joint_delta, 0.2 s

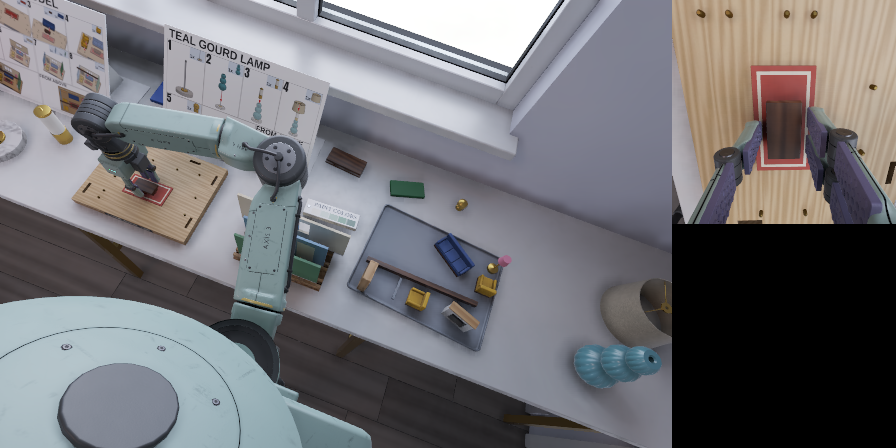R joints -7 104 -92 95 -78 87 11, 542 437 61, 3 1 -100, 100 1 3, 39. Torso joints 579. Base. Camera 211 -86 911, 44 4 -90, 34 -93 12

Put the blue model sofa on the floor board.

R512527529496528526490500
